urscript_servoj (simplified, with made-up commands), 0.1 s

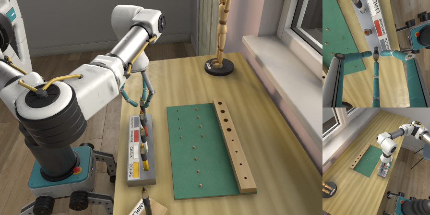R joints 89 51 -81 111 -93 96 111, 470 -163 864, 0 0 -100, -62 78 0, 28, tips 0 -21 199, 18 10 199, -18 10 199. Torso joints 266. Base. Camera 499 -843 1411, 4 76 -65, 99 -12 -8
servoj([1.5595, 0.8891, -1.4077, 1.9430, -1.6223, 1.6688, 1.9420])
rq_move(214)
set_thumb([0.000, -0.021, 0.199])
set_index([0.018, 0.010, 0.199])
set_middle([-0.018, 0.010, 0.199])
set_torso([0.266])
set_base([0.000, 0.000, 0.0000])

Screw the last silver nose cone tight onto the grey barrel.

servoj([1.5875, 0.8855, -1.3897, 1.9393, -1.5925, 1.6995, 1.9437])
rq_move(206)
set_thumb([0.000, -0.023, 0.199])
set_index([0.021, 0.011, 0.199])
set_middle([-0.020, 0.012, 0.199])
